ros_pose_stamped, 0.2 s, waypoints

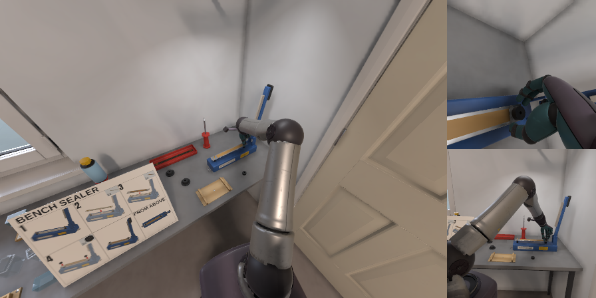R 707 -222 835, -7 -16 -98, 92 -38 0, 39, tips 15 20 124, 23 74 125, 6 74 126, -10 40 65, -22 40 58. Base. Camera 23 129 1460, 71 -22 -67, -29 -96 0
pose: {position: {x: 0.7071, y: -0.2221, z: 0.8352}, orientation: {x: 0.829, y: 0.553, z: -0.076, w: 0.048}}
gripper: {position: 0.0388}
thumb: {thumb_x: 0.0146, thumb_y: 0.0198, thumb_z: 0.1244}
index: {index_x: 0.0234, index_y: 0.0735, index_z: 0.1251}
middle: {middle_x: 0.0065, middle_y: 0.0738, middle_z: 0.1256}
ring: {ring_x: -0.0096, ring_y: 0.0404, ring_z: 0.0652}
little: {little_x: -0.0218, little_y: 0.0398, little_z: 0.0578}
base: {forward: 0.0000, left: 0.0000, turn_left: 0.000}

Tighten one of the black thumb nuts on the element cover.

pose: {position: {x: 0.7057, y: -0.2244, z: 0.8357}, orientation: {x: 0.552, y: 0.829, z: -0.051, w: 0.071}}
gripper: {position: 0.0391}
thumb: {thumb_x: 0.0147, thumb_y: 0.0199, thumb_z: 0.1244}
index: {index_x: 0.0234, index_y: 0.0731, index_z: 0.1251}
middle: {middle_x: 0.0067, middle_y: 0.0738, middle_z: 0.1256}
ring: {ring_x: -0.0097, ring_y: 0.0403, ring_z: 0.0653}
little: {little_x: -0.0212, little_y: 0.0388, little_z: 0.0594}
base: {forward: 0.0001, left: -0.0001, turn_left: -0.001}
